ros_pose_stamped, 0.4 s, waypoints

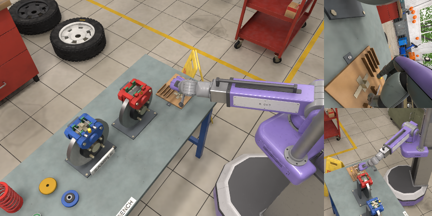R 587 299 57, 21 -48 -85, 92 39 0, 21, tips 15 22 122, 15 80 123, 6 36 87, -9 32 78, -18 32 70. Base. Camera -232 889 1214, 52 -31 -79, -51 -86 0
pose: {position: {x: 0.5868, y: 0.2991, z: 0.0569}, orientation: {x: 0.529, y: 0.803, z: -0.151, w: 0.229}}
gripper: {position: 0.0214}
thumb: {thumb_x: 0.0152, thumb_y: 0.0216, thumb_z: 0.1221}
index: {index_x: 0.0152, index_y: 0.0795, index_z: 0.1232}
middle: {middle_x: 0.0062, middle_y: 0.0365, middle_z: 0.0868}
ring: {ring_x: -0.0087, ring_y: 0.0317, ring_z: 0.0783}
little: {little_x: -0.0185, little_y: 0.0324, little_z: 0.0704}
base: {forward: 0.0000, left: 0.0000, turn_left: 0.000}

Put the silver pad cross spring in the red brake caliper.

pose: {position: {x: 0.5872, y: 0.2995, z: 0.0550}, orientation: {x: 0.528, y: 0.804, z: -0.152, w: 0.228}}
gripper: {position: 0.0213}
thumb: {thumb_x: 0.0152, thumb_y: 0.0209, thumb_z: 0.1216}
index: {index_x: 0.0154, index_y: 0.0775, index_z: 0.1232}
middle: {middle_x: 0.0063, middle_y: 0.0368, middle_z: 0.0870}
ring: {ring_x: -0.0087, ring_y: 0.0307, ring_z: 0.0783}
little: {little_x: -0.0183, little_y: 0.0326, little_z: 0.0701}
